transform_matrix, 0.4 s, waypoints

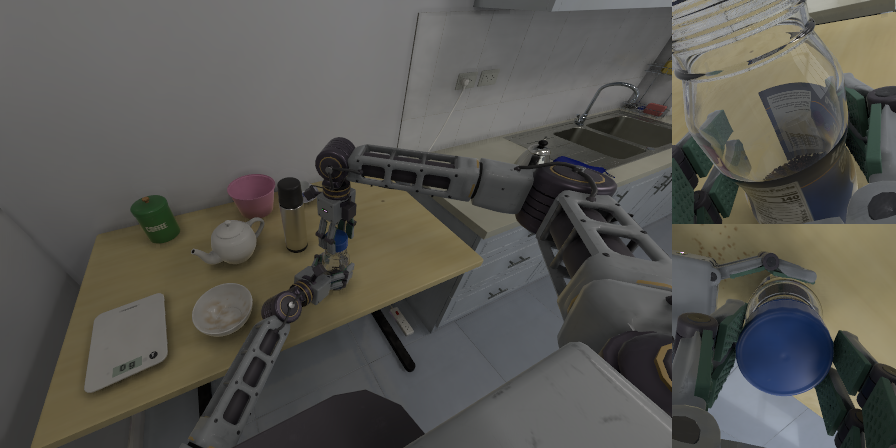R 577 -254 1027, 1 0 -100, 42 -91 1, 64. L 582 -259 908, 48 -84 -24, -87 -49 0, 76. Camera 103 -38 1529, 69 -31 -66, -41 -91 0
right matrix: 0.905 0.425 0.008 0.577 0.425 -0.905 -0.004 -0.254 0.006 0.007 -1.000 1.027; gripper: 0.064
left matrix: 0.116 -0.869 0.481 0.582 -0.205 -0.495 -0.844 -0.259 0.972 0.000 -0.235 0.908; gripper: 0.076

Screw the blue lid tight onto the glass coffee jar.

right matrix: 0.905 0.425 0.008 0.577 0.425 -0.905 -0.004 -0.254 0.005 0.007 -1.000 1.020; gripper: 0.048
left matrix: 0.117 -0.869 0.481 0.582 -0.205 -0.495 -0.844 -0.259 0.972 0.000 -0.236 0.908; gripper: 0.058
